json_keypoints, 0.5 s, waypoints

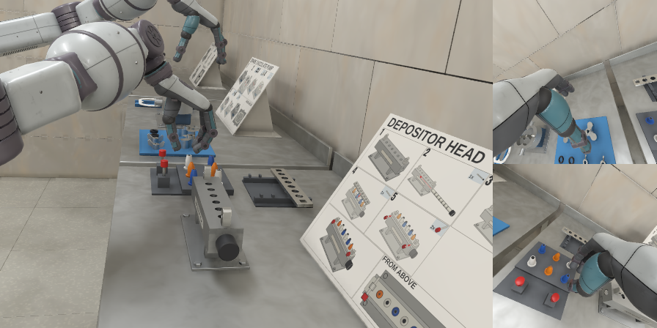R 662 -396 119, 2 6 -100, 94 -34 0, 26, tips 21 35 153, 33 81 154, 9 81 154. L 820 -127 298, 0 0 -100, -100 0 0, 119, tips 21 13 152, 30 -130 154, 6 -130 154. Camera 207 -1337 399, 53 80 -29, 84 -53 9
{"right": {"points": [658.9, -403.1, 238.8, 640.4, -388.1, 119.0, 683.4, -403.5, 119.1], "thumb": [21.1, 35.0, 153.3], "index": [33.3, 80.9, 154.2], "middle": [9.1, 81.2, 154.2]}, "left": {"points": [819.7, -126.8, 417.7, 750.2, -126.7, 297.7, 889.2, -126.7, 297.7], "thumb": [21.4, 13.5, 151.9], "index": [29.9, -129.6, 153.6], "middle": [5.8, -130.1, 154.5]}}

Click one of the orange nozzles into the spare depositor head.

{"right": {"points": [700.7, -344.7, 211.6, 680.5, -336.3, 91.4, 723.3, -351.7, 91.8], "thumb": [21.2, 35.2, 153.5], "middle": [9.1, 81.4, 154.3]}, "left": {"points": [819.6, -126.6, 417.8, 750.1, -126.5, 297.9, 889.1, -126.5, 297.8]}}
